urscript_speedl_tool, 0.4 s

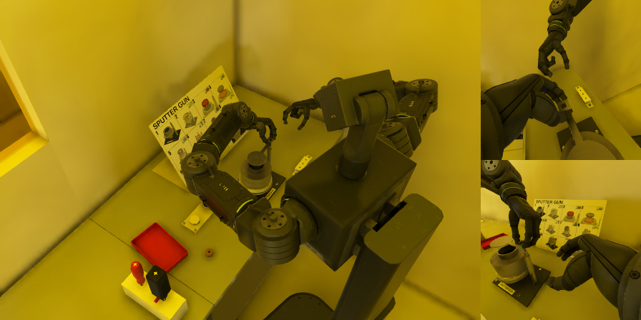R 195 1059 1118, -39 72 -57, -88 -10 46, 42, tips 13 12 104, 20 67 105, 5 67 105, -8 34 56, -18 33 50. L 106 1054 1034, 32 92 -22, -55 -1 -83, 17, tips 13 -24 104, 20 -54 105, 5 -54 104, -8 -36 47, -18 -35 43. Base. Camera 1249, 0 75 66, 100 0 0

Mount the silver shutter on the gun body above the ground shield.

speedl(in_tool([0.000, 0.000, 0.000, 0.00, 0.00, 0.00]), a=5) # right
rq_move(122) # right
set_thumb([0.000, 0.000, 0.000]) # right
set_index([0.000, 0.000, 0.000]) # right
set_middle([0.000, 0.000, 0.000]) # right
set_ring([0.000, 0.000, 0.000]) # right
set_little([0.000, 0.000, 0.000]) # right
speedl(in_tool([-0.022, -0.001, 0.050, 0.02, 0.00, -0.04]), a=5) # left
rq_move(249) # left
set_thumb([0.000, 0.000, 0.000]) # left
set_index([0.000, 0.000, 0.000]) # left
set_middle([0.000, 0.000, 0.000]) # left
set_ring([0.000, 0.000, 0.000]) # left
set_little([0.000, 0.000, 0.000]) # left
set_base([0.000, 0.000, 0.000])
